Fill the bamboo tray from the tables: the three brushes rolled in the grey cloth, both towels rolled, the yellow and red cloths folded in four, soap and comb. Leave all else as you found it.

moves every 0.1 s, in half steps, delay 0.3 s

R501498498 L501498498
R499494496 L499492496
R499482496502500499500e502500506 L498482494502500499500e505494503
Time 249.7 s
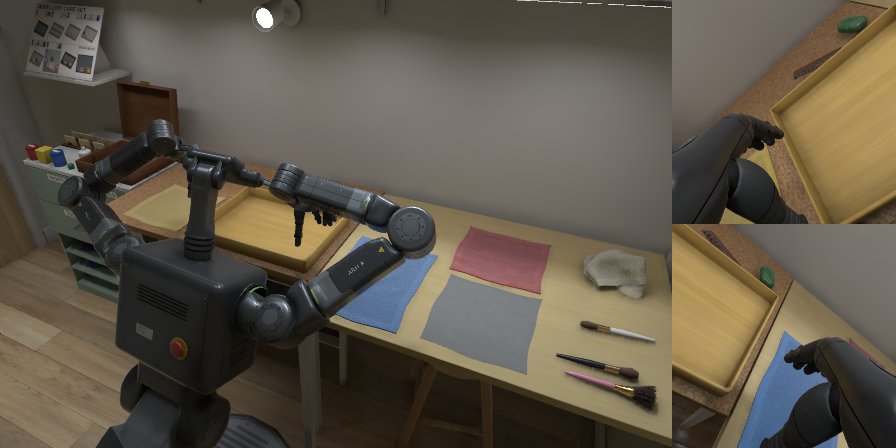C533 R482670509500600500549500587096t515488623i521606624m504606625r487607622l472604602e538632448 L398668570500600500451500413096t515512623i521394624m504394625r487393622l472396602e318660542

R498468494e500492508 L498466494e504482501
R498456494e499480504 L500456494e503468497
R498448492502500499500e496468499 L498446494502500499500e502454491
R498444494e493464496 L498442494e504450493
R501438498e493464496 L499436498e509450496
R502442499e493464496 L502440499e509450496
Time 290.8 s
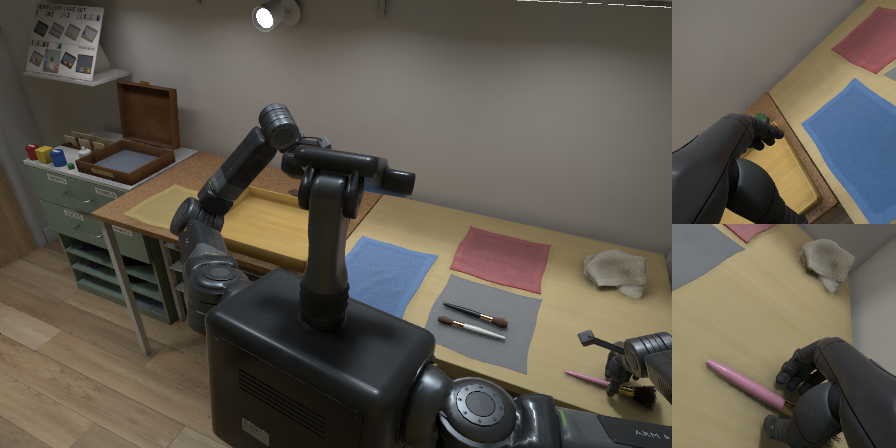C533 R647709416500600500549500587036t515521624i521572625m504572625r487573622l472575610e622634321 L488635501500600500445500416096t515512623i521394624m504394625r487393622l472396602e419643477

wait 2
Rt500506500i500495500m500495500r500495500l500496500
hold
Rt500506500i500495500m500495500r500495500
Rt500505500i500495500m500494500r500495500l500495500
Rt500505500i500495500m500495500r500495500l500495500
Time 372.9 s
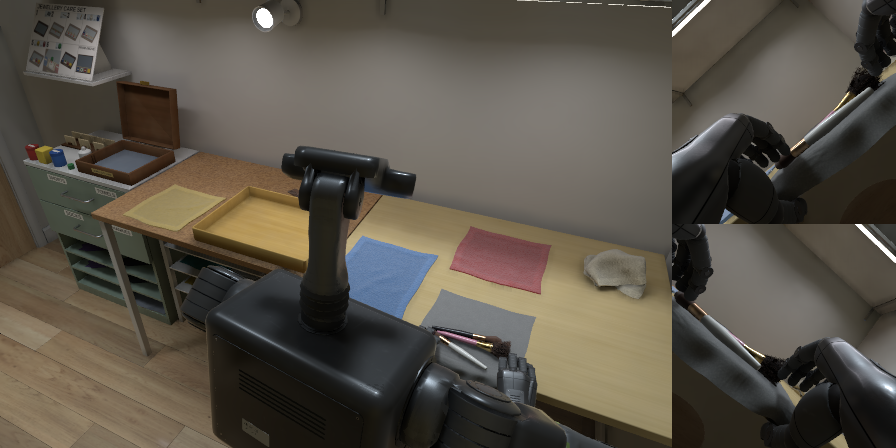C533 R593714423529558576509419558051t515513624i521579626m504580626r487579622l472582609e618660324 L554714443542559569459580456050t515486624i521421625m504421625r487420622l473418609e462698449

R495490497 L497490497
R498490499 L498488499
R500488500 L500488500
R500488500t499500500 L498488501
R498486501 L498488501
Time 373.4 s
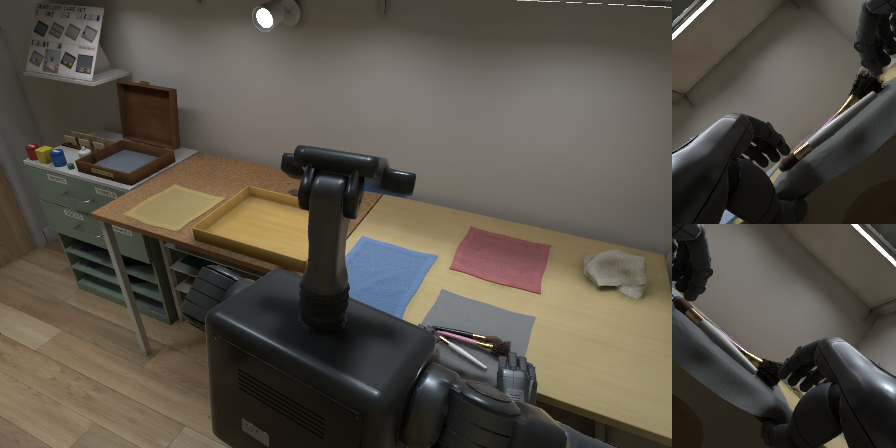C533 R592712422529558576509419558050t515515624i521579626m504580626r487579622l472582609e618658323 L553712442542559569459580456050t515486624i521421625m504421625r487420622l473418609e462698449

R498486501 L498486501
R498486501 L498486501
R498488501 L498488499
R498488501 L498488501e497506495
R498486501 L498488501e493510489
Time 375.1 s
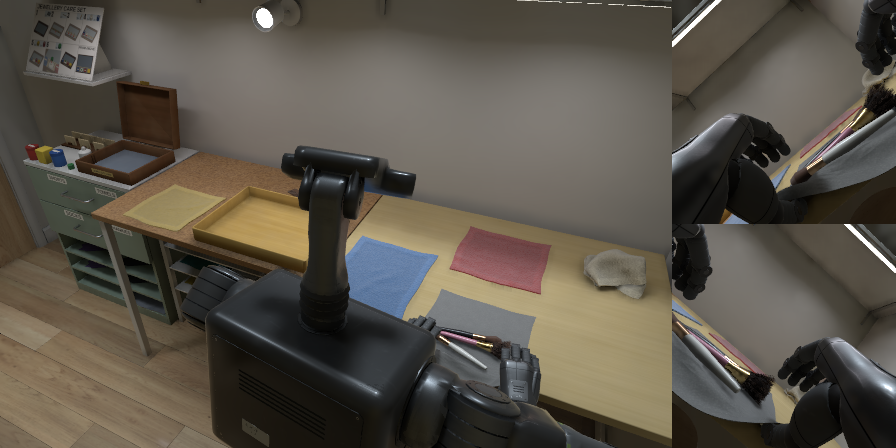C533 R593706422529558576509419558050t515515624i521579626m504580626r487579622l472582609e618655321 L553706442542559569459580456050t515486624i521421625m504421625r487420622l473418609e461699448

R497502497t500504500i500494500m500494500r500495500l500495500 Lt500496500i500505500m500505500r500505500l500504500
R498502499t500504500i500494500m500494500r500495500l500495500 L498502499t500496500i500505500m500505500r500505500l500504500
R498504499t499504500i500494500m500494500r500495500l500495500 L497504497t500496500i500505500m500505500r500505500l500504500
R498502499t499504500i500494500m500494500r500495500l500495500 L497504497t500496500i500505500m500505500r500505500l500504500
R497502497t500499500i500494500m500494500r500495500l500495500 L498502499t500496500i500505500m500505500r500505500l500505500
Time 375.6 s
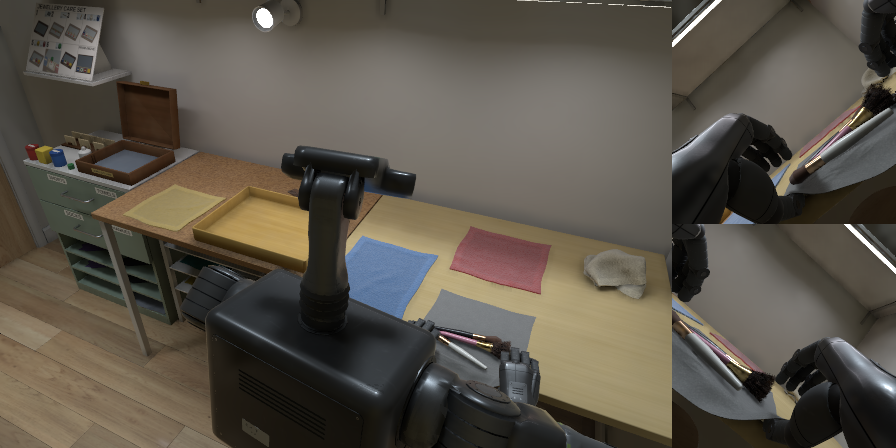C533 R592706422529558576509419558035t516521624i521571626m504571626r487572622l472574609e618655320 L553706441542559569460580457035t515479624i521429625m504429625r487428622l473424609e461699448

R498502499t500498500i500494500m500494500r500495500l500495500 L498502499t500496500i500505500m500505500r500505500l500505500
R498502499i500494500m500494500r500495500l500495500 L498502499t499496500i500505500m500505500r500505500l500505500
R498502499i500494500m500494500r500495500l500495500 L498504499t500501500i500505500m500505500r500505500l500505500
R497502497i500493500m500494500r500495500l500495500 L498502499i500505500m500505500r500505500l500505500
R497502497i500493500m500494500r500495500l500495500 L497502497t500503500i500506500m500505500r500505500l500505500
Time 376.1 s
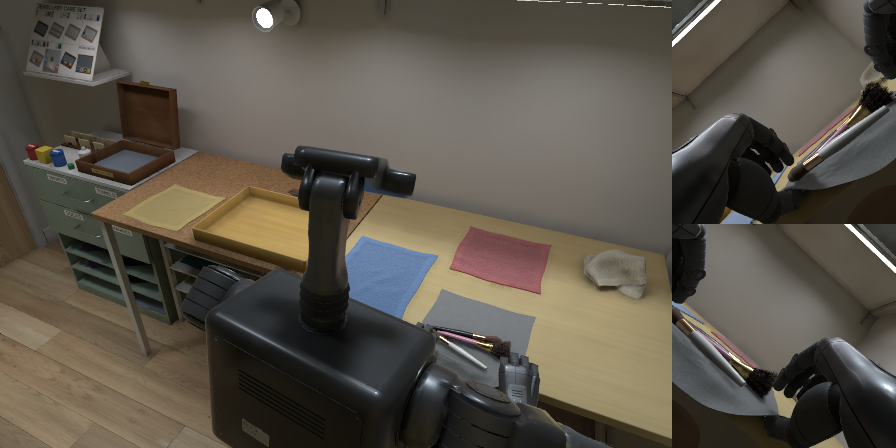C533 R592708421529558576509419558024t515522624i521561626m504561626r487563622l472565609e618656321 L552708441542559569459580456021t515473624i521437626m504437625r487436622l473432609e461700447

R498502499i500493500m500494500r500495500l500495500 L497502497i500506500m500505500r500506500l500505500
R498502499i500493499m500494500r500495500l500495500 Li500506500m500505500r500506500l500505500
R498502499i500493498m500494499r500495500l500495500 L496502499i500506500m500505500r500506500l500506500
R498502499t500505500i500497499m500499499r500493500l500494500 L496502499i500506499m500505500r500506500l500506500
R498502499t501510499i500497499m500499499r500493500l501493500 L498504499i500507498m500505500r500506500l500506500
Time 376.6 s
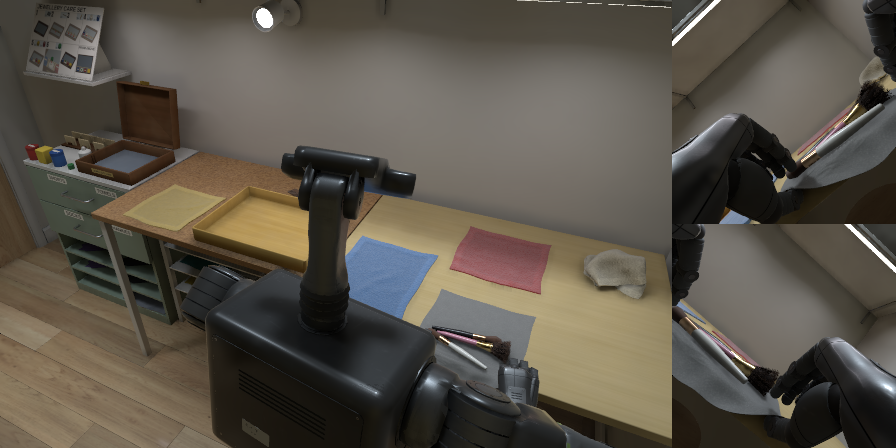C533 R592709421529558576509419558015t515521625i521551626m504552626r487556622l472558609e618656321 L552709440542559569459580456016t515476624i521445626m504444625r487445622l472440609e461700447

R498502499t500506500i500499500m500498500r500498500l501498500 L498502499m500505500r500505500l500506500
Rt500508500r500497500l501496500 Lt500495500i499500500m500500499l500506500
Rt499506500m500497500l500498500 Lt500490499i500501500m500501499
Rt500507500 Lt500494500i500499501m500502500
Rt500507500 Lt500492500i500501500
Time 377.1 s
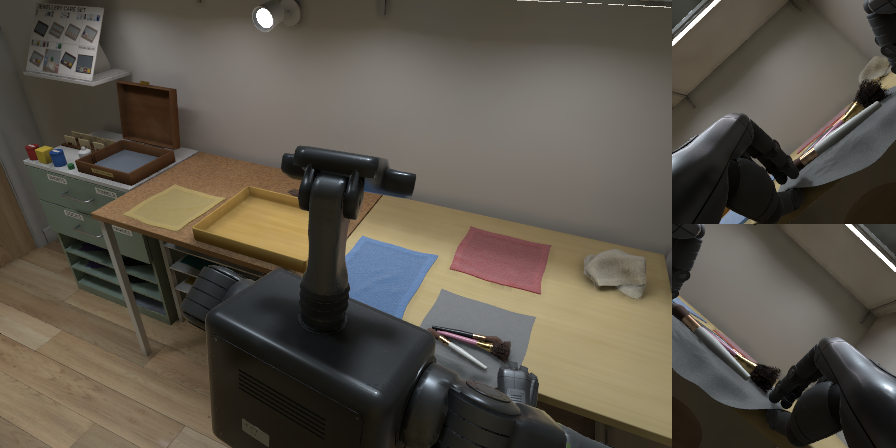C533 R592710420529558576509419558004t515529624i521547624m504549625r487549622l473551609e618657321 L552709440542559569460580457009t515476624i521453624m504451626r487452622l472448610e460701446

Rt500507500 Lt500494500
Rt500508500 Lt500494500
Rt500507498i500498499 Lt500493500
R498498501t501514496i499494498m500496498 Lt500493500
Rt502521493i499491496m501494497 Lt500492499
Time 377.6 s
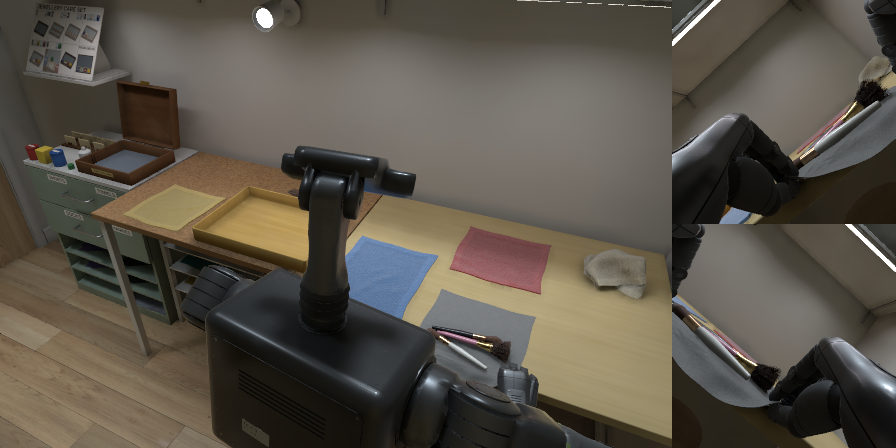C533 R592710420529558576509419558000t515534626i521548625m504548626r487547622l472549609e618657321 L552709440542559569459580457000t515465625i521451625m504453625r487453622l472451609e460701446

Rt502523492i499491496 Lt500493498i500504499m500502500
Rm501494497 Lt501489496i500507498m500503499
Rt501516495i498493497m500495498
R499500502t500511496i498495498m500496498 Li499506498
hold
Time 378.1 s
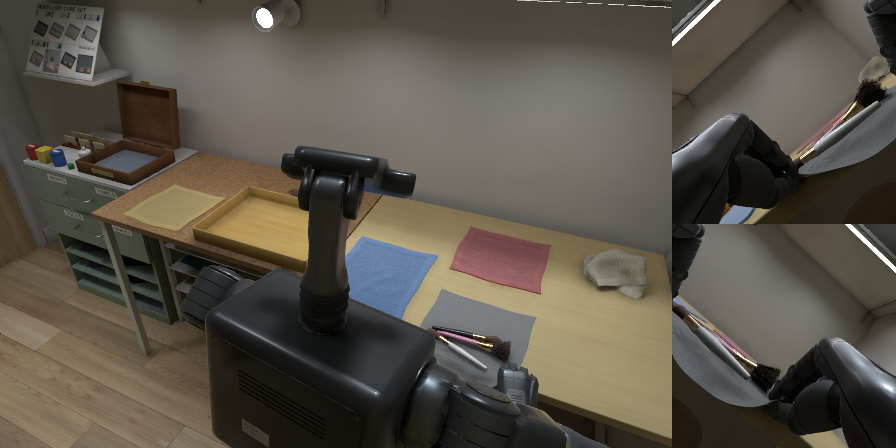C533 R592709420529558576509419558000t516536625i523548625m505548626r487547622l472549609e618657321 L552709439542559569459580456000t515464625i521451625m504454626r487453622l472451609e460701446

Rt500511497
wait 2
R502492506496500501500 L501494504498500501500
R504486509495500503500 L502488508495500503500
R507482511493500504500 L501482510493500504500
R507482513493500504500 L501484512491500504500t501488497
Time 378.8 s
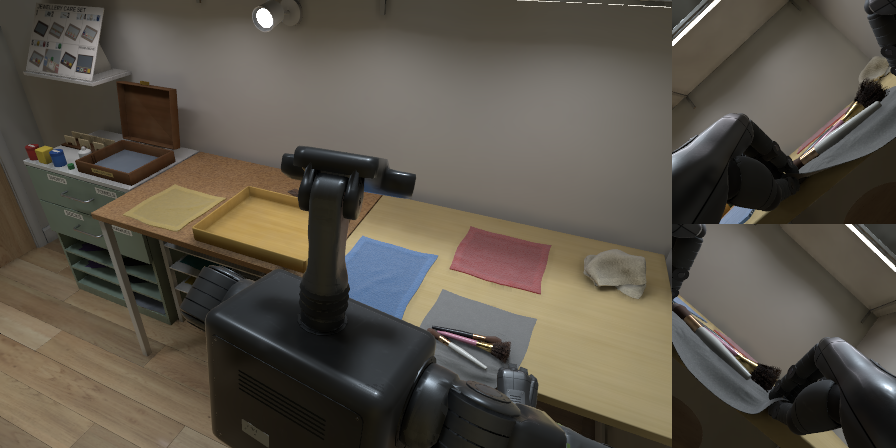C533 R591710420529558576509419558000t515536625i522548625m504547626r487547622l472549609e618657321 L552709439542559569459580457000t515463625i521451625m504454625r487453622l472451609e460701446

R504484509490500503500t500512496 L501484510492500502500
R506482507492500502500i499493498m500497499 L503484510492500502500
R504482507493500504500t500511497i499494498m500498499 L500484508493500504500e507490511
R504482507493500504500 L501482510491500504500
R505482511489500505500 L503482512489500505500
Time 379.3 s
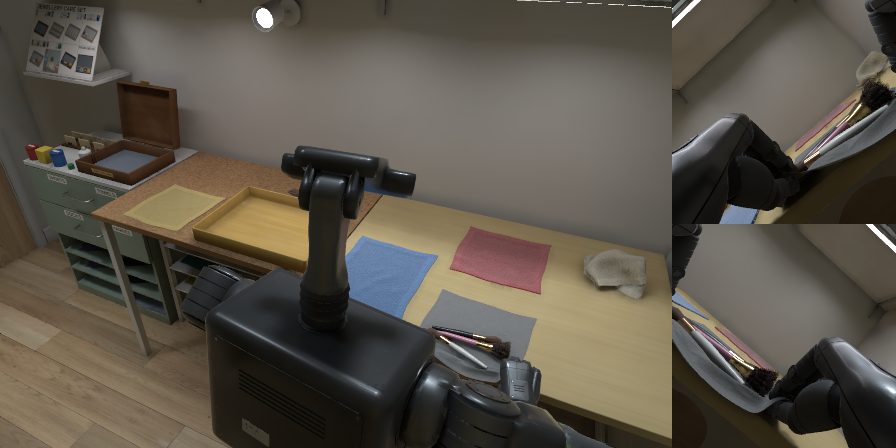C533 R593706422527564571512424564000t515537625i522548625m504546625r487547622l472549609e619653319 L552706442540564566457576452000t515463625i521451625m504454626r487453622l472451609e460699448

R505482513487500505500 L506484515487500505500
R506482515487500505500 L506482515487500505500
R505484513487500505500 L506484515487500505500
R505484513485500506500 L505484513487500505500
R504482514485500506500 L505482513487500505500
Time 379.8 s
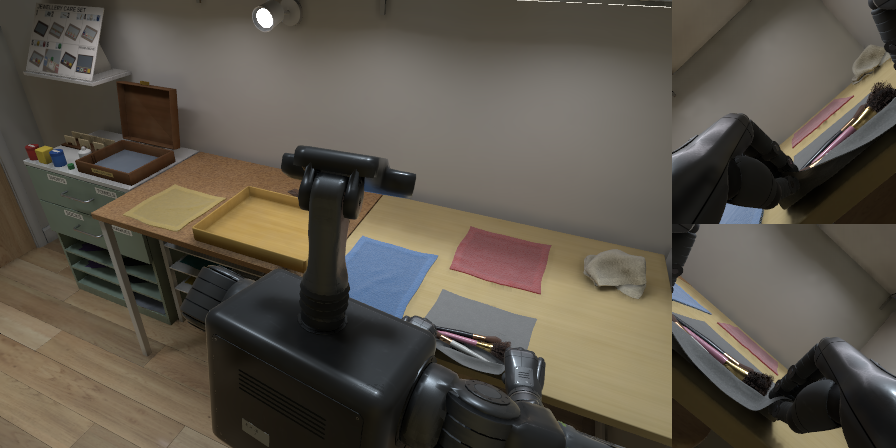C533 R594703424525571566515430569000t515537625i522549625m504547626r487547622l472549609e619650318 L553703444537571560454570446000t515463625i521451625m504454626r487453622l472451609e462698450

R506482515487500505500 L504482515487500505500
R506482515487500505500 L504482515485500506500
R506482515485500506500e505480511 L504484515486500508500
R504482514486500508500e505476513 L505484513487500507500
R505484513487500507500 L505484513487500505500
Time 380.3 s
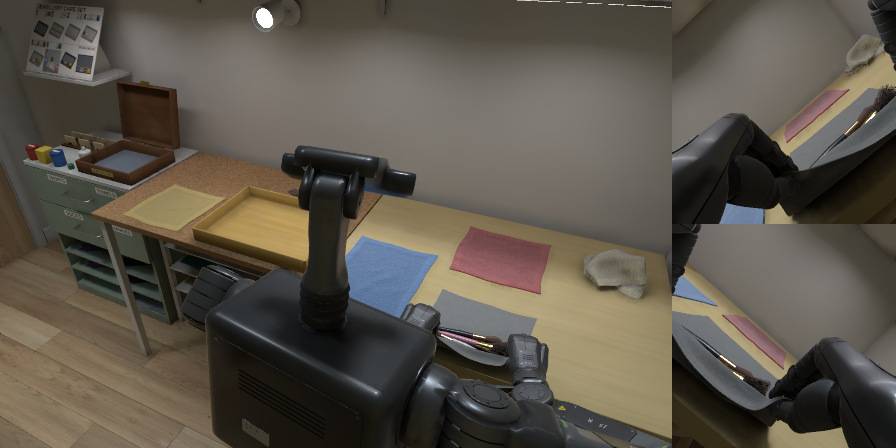C533 R596700427521579558518439577000t515538625i522549625m504547626r487547622l472549609e620646319 L555700447533579552451561438000t515463625i521450625m504454626r487453622l472451609e463696451

R506484515487500505500 L506482515487500505500
R506484515487500505500 L504482515487500505500
R504482515487500505500 L504482515487500505500
R505482513485500506500 L505484513485500506500e517486510
R504482514485500506500 L505484513486500508500
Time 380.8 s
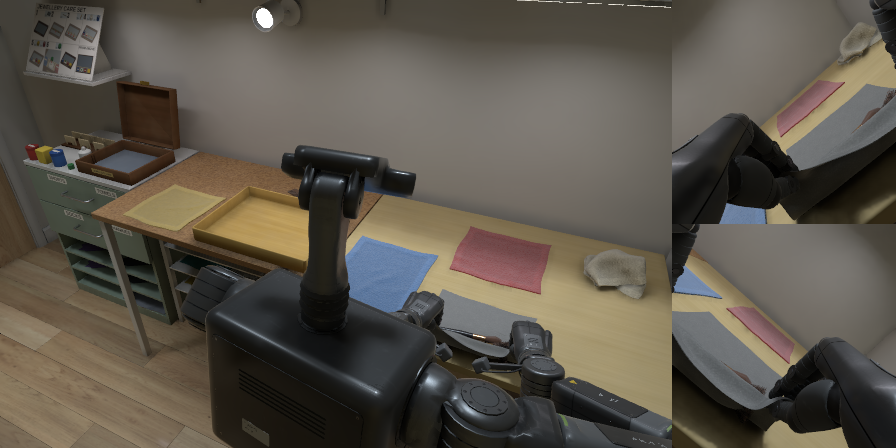C533 R598697430516586548521450584000t515538625i522549625m504547626r487547622l472549609e621641321 L557696450528586542447550432000t515462625i521450625m504454626r487453622l472451609e466694453

R505482513487500505500 L506484515487500507500
R504484515487500505500 L504484515487500505500
R506482515485500506500 L504482515487500505500
R505484513485500506500 L504482514487500505500
R505482513487500505500 L505482513487500505500
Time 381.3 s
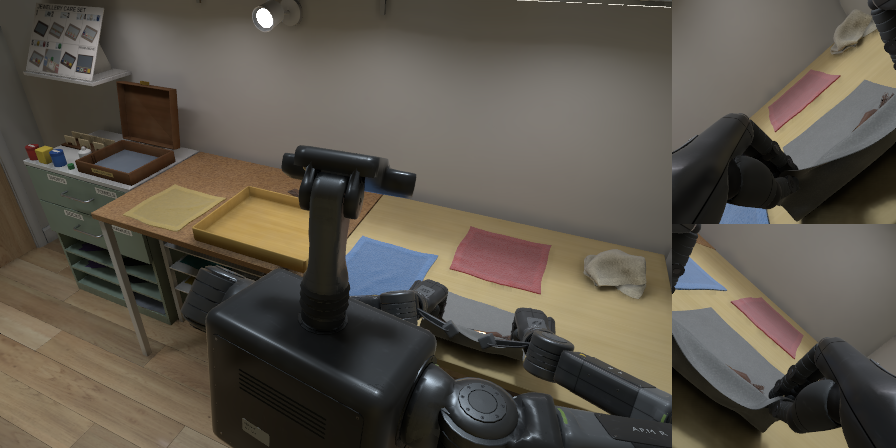C533 R600693434510593536524462589000t515538625i522549625m504547626r487547622l472549609e622635327 L559693454522593530444538426000t515462625i521450626m504454626r487453622l472451609e471690455

R504484514487500505500 L505484513487500505500
R501488510 L503490510491500504500
hold
L498498499
hold
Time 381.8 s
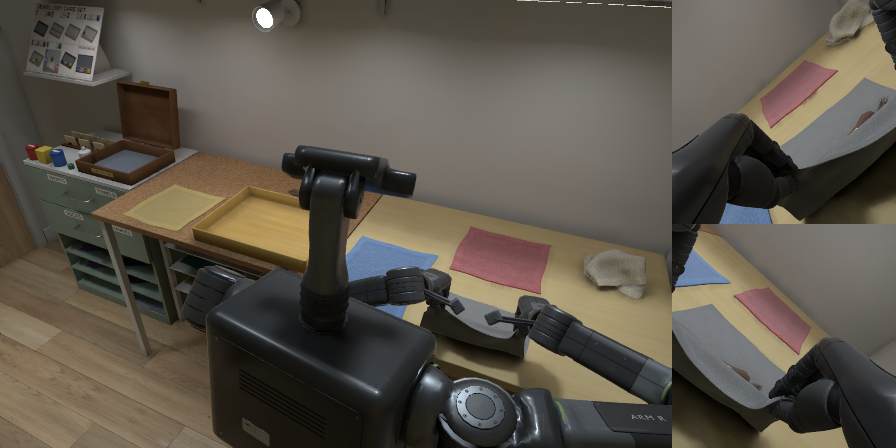C533 R601690437505596526526473593000t515538625i522549625m504547626r487547622l472549609e623631331 L560690457518596520443527423000t515462625i521450626m504453626r487453622l472451609e474688456

R498496499
hold
R498498501499500502500 L498498501
R502500508493500504500 L503500510494500502500
R506500517487500505500 L506500517487500505500
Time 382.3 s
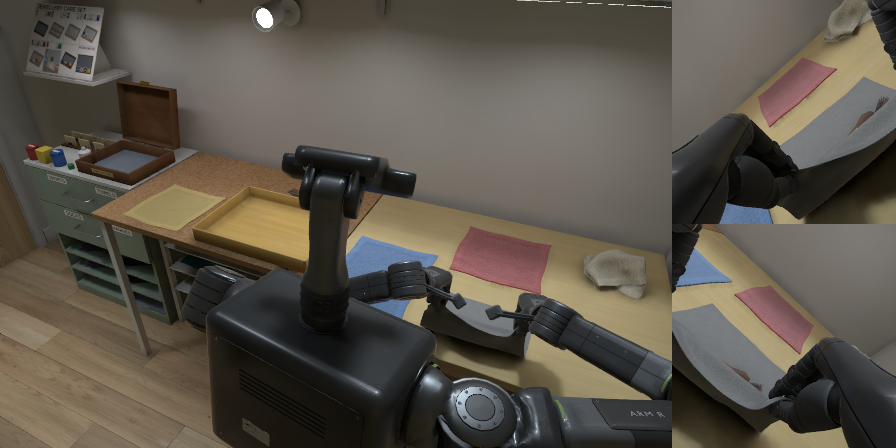C533 R601689437505597525526475593000t515538625i522549625m504547626r487547622l472549609e623630332 L560689457517597519442525422000t515462625i521450626m504453626r487453622l472451609e474688456

R510500524483500506500e500474539 L510500522484500508500e513482511
R510500524483502506500e498472542 L510500524482500509500e513476517
R510500522483502506500 L508500525484500508500e509472520
R510500522484500508500 L508500525483500506500e508474516
R510498522484500508500 L508500523483500506500e508474516
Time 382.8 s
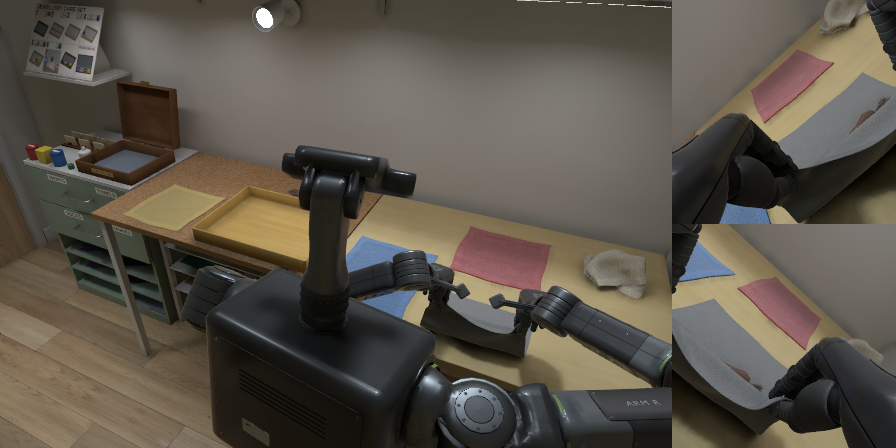C533 R603690440500599516527484595000t515538625i522549625m504547626r487547622l472549609e623627336 L562690460513599511441516421000t515462625i521450626m504453626r487453622l472451609e476686457

R510500522484500508500 L508502523483500506500e510474516
R507506521481500507500 L507506521484500508500e510476514
R507510521483500506500 L507508521484500508500e509476512
R507512519483500506500 L507512519483500506500e509478510
R508512516483500506500 L506514517483500506500e507480511
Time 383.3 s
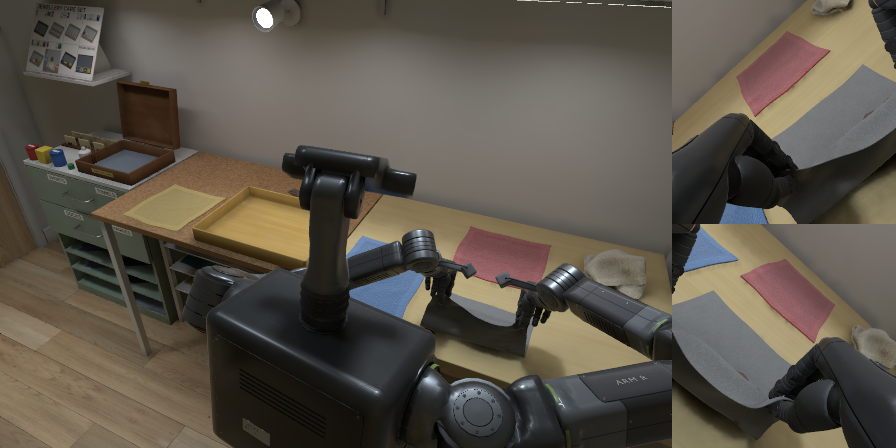C533 R606691446492600500528502596000t515538625i522549625m504547626r487547622l472549609e622622348 L565691466505600495441498419000t515462625i521450626m504453626r487453622l472451609e478679462

R507512519484500508500 L506514517483500506500e509480510
R507512519484500508500 L507512519484500508500e511478510
R507514519483500506500 L507512519484500508500e512476507
R506514517483500506500 L506512517483500506500e512478507
R504514515485500506500 L505514513483500506500e510480506
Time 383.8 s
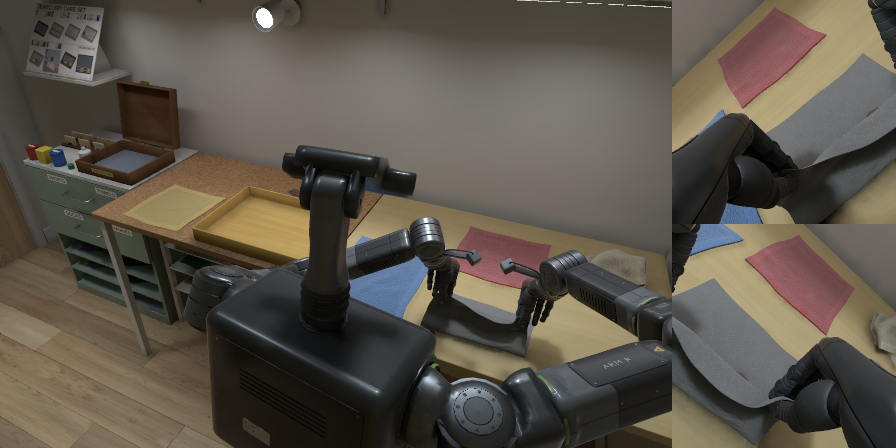C533 R608695450485598486527518595000t515538625i522549625m504547626r487547622l472549609e620622358 L567695470498598480442482421000t515462625i521450626m504453626r487453622l472451609e480674465

R503516512486500508500 L503516512483500506500e512484505
R503514512485500506500 L503516512485500506500e513486501
R504516509485500506500 L503516512487498505500
R503514510485500506500 L503516512487498507500
R503516510485500506500 L503518510486500508500
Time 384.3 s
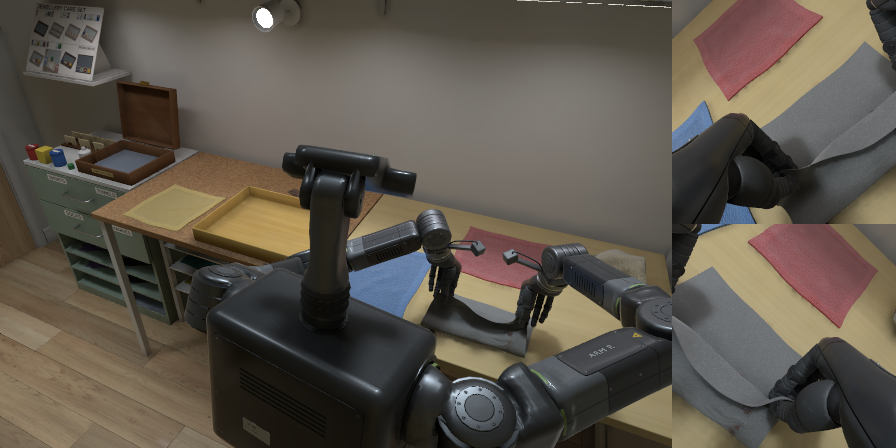C533 R610699453479594473525532591000t515538625i522549625m504547626r487547622l472549609e618625368 L569699473491594466443467424000t515462625i521450626m504453626r487453622l472451609e483669466

R503516510485500506500 L503516510485500506500
R503516510485500506500 L503516510485500506500
R502516508487500505500 L502516508487500505500
R501516504487500505500 L501516504489500505500
R501516502489500505500 L501516502489500505500
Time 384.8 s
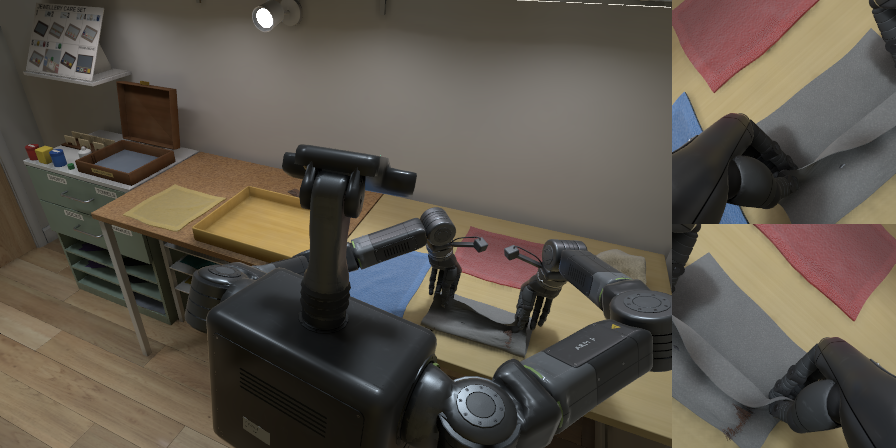C533 R611703455474588461523545586000t515538625i522549625m504547626r487547622l472549609e614629377 L570703476486588455446455429000t515462625i521450626m504453626r487453622l472451609e487667464

R499516502489500505500 L499514502489500505500
R499516504489500505500 L499516504487500505500
R499514504489500505500 L499516502489500505500
R498508501493500504500
R498502499 L498502501498500501500
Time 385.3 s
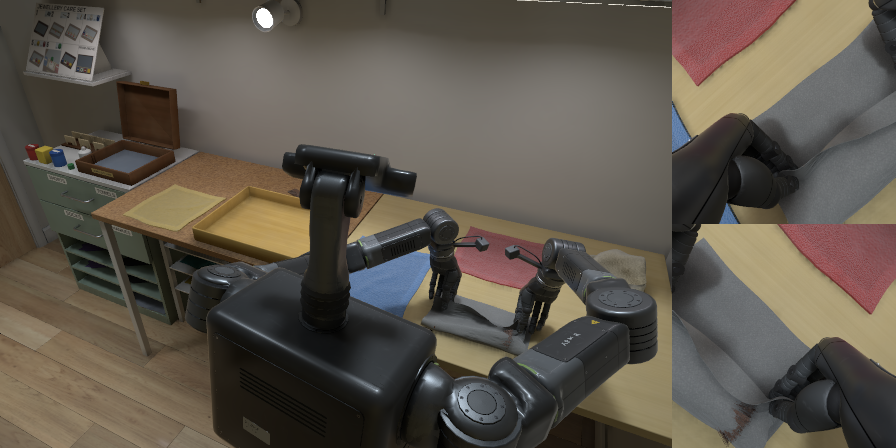C533 R611708456469582452520555581000t515538625i522549625m504547626r487547622l472549609e609634385 L570708476481582446449445434000t515462625i521450626m504453626r487453622l472451609e492665462

hold
hold
L498496499
hold
hold
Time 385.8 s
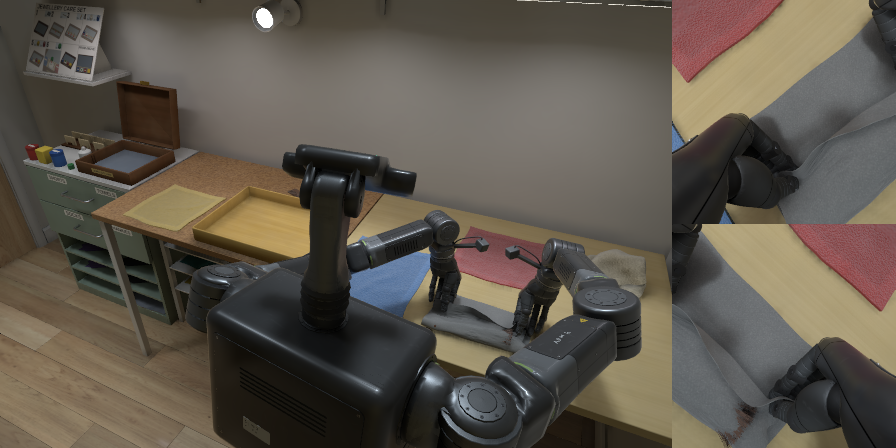C533 R611709456468580450519558579000t515538625i522549625m504547626r487547622l472549609e608636387 L570709477480580443449442436000t515462625i521450626m504453626r487453622l472451609e493665461

R497496497 L498496499
hold
hold
hold
hold
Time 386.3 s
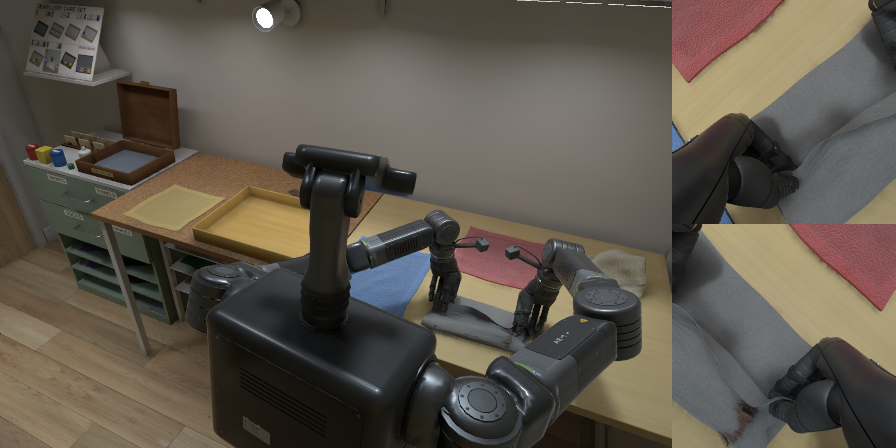C533 R611709456468580450519558579000t515538625i522549625m504547626r487547622l472549609e608636387 L570709477480580443449442436000t515462625i521450626m504453626r487453622l472451609e493665462

R495494497t500509497i499494498m500498499 L497496495t500490497m500502499r500499500l500499500
R491492496502502499500t500497500i500506502m499510502r499511502l496511503 L496492493501500498500t500502500i500494502m499489502r499489502l497490502
R490492494504502499500t499476501i501530503m499527503r498529503l496531502 L496492491t499524501i501471503m499473503r498470503l498475503
R490492494504502499500t500461500i500544501m500545501r500544501l500543498 L496492491503498495500t500540500i500456500m500455501r499455500l499458498
R490492494504502501500t500463499i499536499m501536499r500535499l504533496e506488492 L496494491t500538499i499463499m501465499r500466499l502464495
